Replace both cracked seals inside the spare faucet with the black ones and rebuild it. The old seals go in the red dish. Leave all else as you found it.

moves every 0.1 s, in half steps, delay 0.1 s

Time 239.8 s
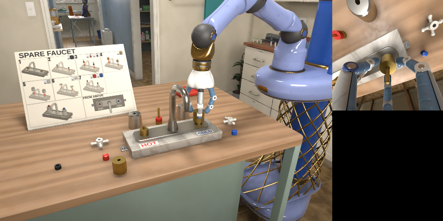C524 R531584449500600500582500443045t500470646i526515647m474515647e582495507

R501500503500506500500m505497500
R499500502500506500500t500504500i496497500
Rt500504500i501500500m499500500
R500500500498510499500t500504500i501500500
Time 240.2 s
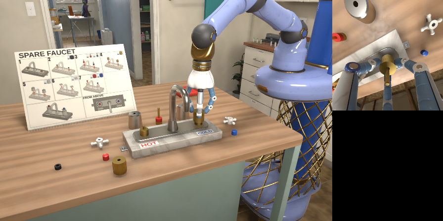C524 R531584449500600500580500440036t500474646i522513647m477513647e582495507

R500500500498542499500t500499500i498499499m502499499
R500498500500576500500t500505498i489494496m511494496
R500498500500592500500t500512495i481489492m518489492
R500498500500594500500t500517492i477487488m522486488
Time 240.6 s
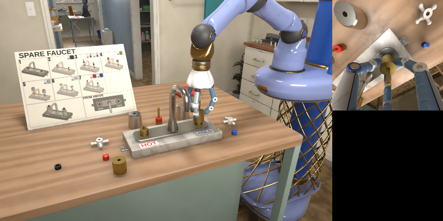C524 R531584449500600500552500414033t500476646i522512646m479513646e584495506

R500498500500594500500i478489489m521487489
R500498500500596500500t500516493
R500498500498596499500
R500498500498592499500
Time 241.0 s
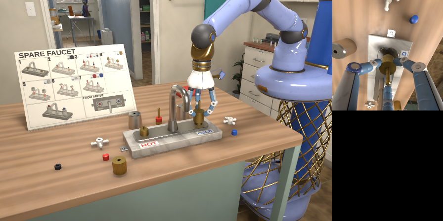C524 R531584449500600500484500401031t500476646i521511646m480512646e586494503

R500498500500582500500m520487489
R500498500500570500500
R500498500500564500500
R500498500500562500500t500513495i481492491m517489492
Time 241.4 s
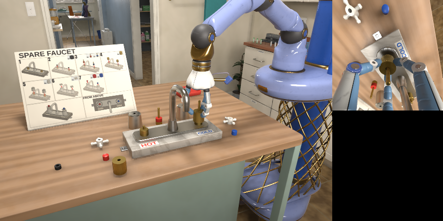C524 R531584449501600500432500426031t500476646i521510646m480512646e588494501

R500498500500562500500t500510496i484494493m514490493
R500498500499562502500
R500498500499562502500i483495493
R500498500500562500500t500513495i481494492m515488492
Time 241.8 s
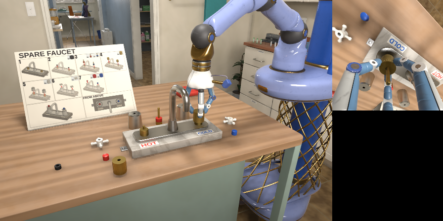C524 R531584450500600500407500464032t500476646i522510646m480513646e590493499

R500498500500564500500t500515494i478493490m517486491
R500498500500562500500t500516493i475493488m518484489
R500498500498546499500m517483489
R501498503500530500500i475497489m516480488
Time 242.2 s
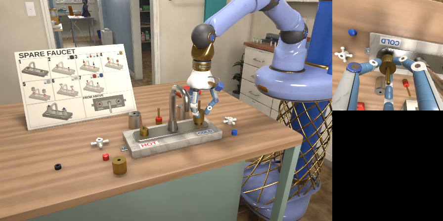C524 R531584449500600500400500508031t500476646i522506646m482517646e591494497

R501498503499524502500i474500489m515477488
R500498500500500500500
Ri473503489m513474488
hold
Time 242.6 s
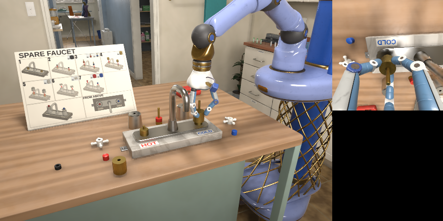C524 R531584449500600500401500514031t500476646i522505646m482517646e591494497

R501498503i473504489m514474488
hold
Ri474503489
Rt500507497i488499495m509489495
R501498503500500500500t500499500i500499500m501500500
Ri501501500m499500500
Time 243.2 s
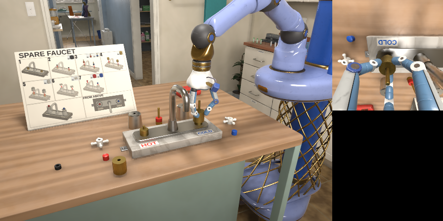C524 R531584449500600500401500513033t500476646i523505646m482518646e591494497

R501498503500502500500t500499500i501502500m498500500
R502490501500504500500t500498500i500502500m497500500
R500478500t500497500i501503500m497501500
R500462500t500491500i507509500m491502500
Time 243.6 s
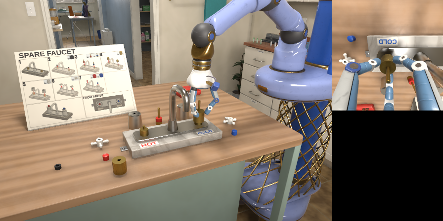C524 R531582449500600500401500515038t500473646i525507646m479518646e592493497

R499448502t500488500i511512499m488503500
R500442500i508510500m489501500
R500440500
R497450514
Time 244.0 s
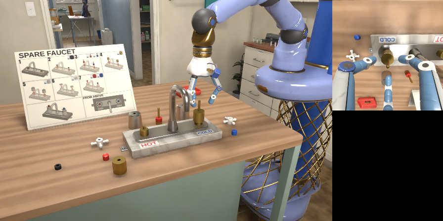C524 R531570449500600500401500515061t500462646i534518646m467520647e593489499

R489462533
R481480558
R472500578
R468520590
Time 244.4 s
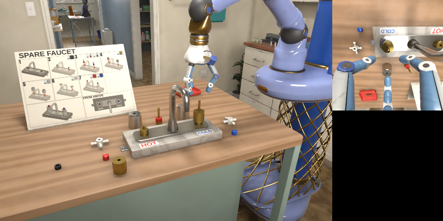C524 R527565460500600500401500515062t500461646i534519646m467520647e593483505

R468536594
R470548586
R476556571
R483558550
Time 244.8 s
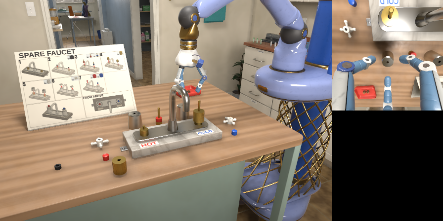C524 R521575478501600500401501515062t500461646i534519646m466520647e588482512

R490552531
R496542516
R497526505
R500512500
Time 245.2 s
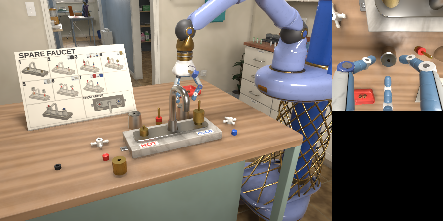C524 R520584483501600500401501515062t500461646i534519646m466520647e586485513

R500504500
hold
hold
hold
R501514498
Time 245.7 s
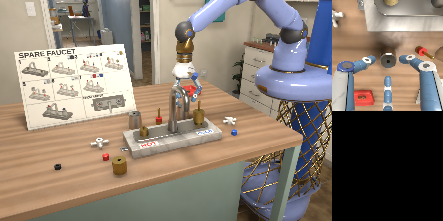C524 R519585483500600500401500515062t500461646i534519646m466520647e585485512

R501532498
R500542500499500502500
R500540500
R500530500
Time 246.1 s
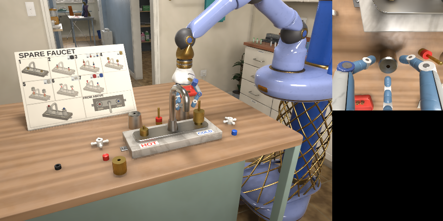C524 R520593483500600500401500515062t500461646i534519646m466520647e584489511

R498518499
R500510500
hold
hold
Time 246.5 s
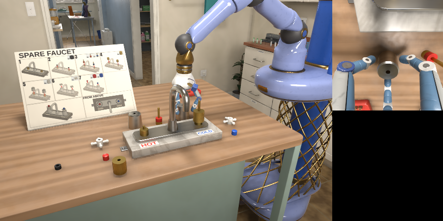C524 R519595482500600500401500515062t500461646i534519646m466520647e583490511

hold
R500498500t500504500i496498500m504497500
hold
Rt500504500i496498500m504497500
Rt500504500i496498500m504497500
Rt500504500i496498500m504498500
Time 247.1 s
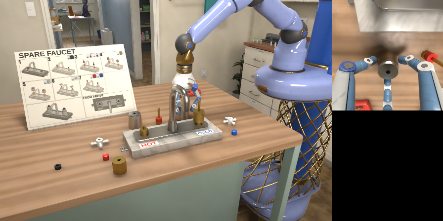C524 R519595482500600500401500515053t500465646i530517646m470517647e583490511

Rt500504500i496498500m504498500
Rt500504500i500501500m501500500
Rt500501501
Rt500502500i495498499m505497499
Rt500505498i490494497m510494497
Rt500508497i487493496m513492495
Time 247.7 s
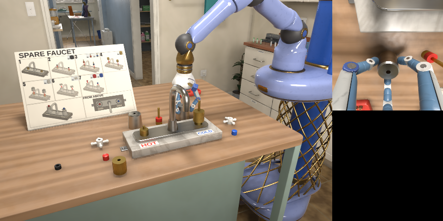C524 R519595482500600500401500515045t500470646i527515646m473515646e583490511

Ri489494496
Rm512494496
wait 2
R500488500
R500474500
R501456498
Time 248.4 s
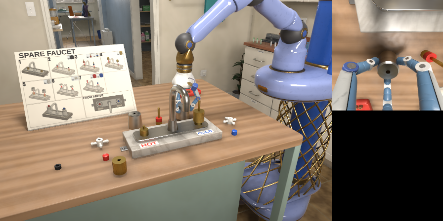C524 R519593482500600500401500515045t500470646i527515646m473515646e584489511

R504442493
R507426483
R511416472
R515412456
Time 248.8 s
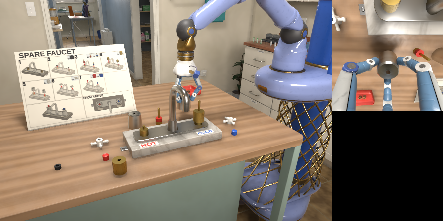C524 R521578479499600499401499515045t500470646i527515646m473515646e588482512

R519416442501498498500
R524424429
R528436422
R528452422
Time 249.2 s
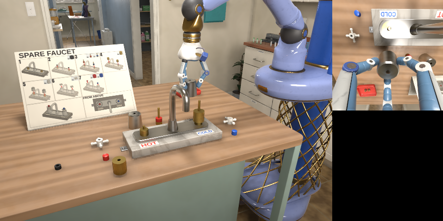C524 R526562464500600500401500514045t500470646i527515646m473515646e593481507

R526466426
R520482436
R516496452
R509506471
